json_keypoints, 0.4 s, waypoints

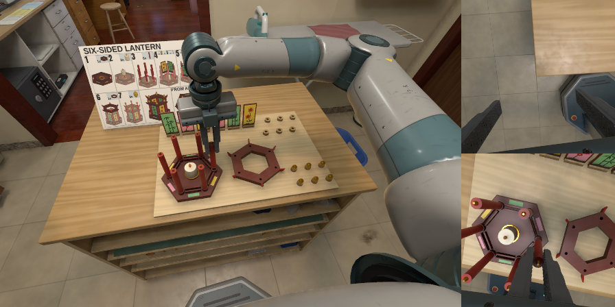R 510 -60 140, 0 0 -100, 0 -100 0, 16. L 409 443 229, 0 0 -100, 0 -100 0, 128. Base. Head -14 50. Camera 129 -17 577, 62 -16 -77, -25 -97 0
{"right": {"points": [509.6, -59.4, 260.2, 510.2, -41.8, 140.2, 510.0, -77.4, 140.3]}, "left": {"points": [409.3, 443.2, 348.5, 409.2, 369.1, 228.6, 409.0, 517.1, 228.4]}, "base": [0.0, 0.0, 0.000], "head": [-0.249, 0.879]}

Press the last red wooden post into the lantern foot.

{"right": {"points": [509.4, -59.2, 252.2, 509.9, -49.2, 132.2, 509.8, -69.2, 132.2]}, "left": {"points": [409.2, 443.2, 348.4, 409.2, 369.2, 228.5, 409.0, 517.2, 228.4]}, "base": [0.0, 0.1, 0.000]}
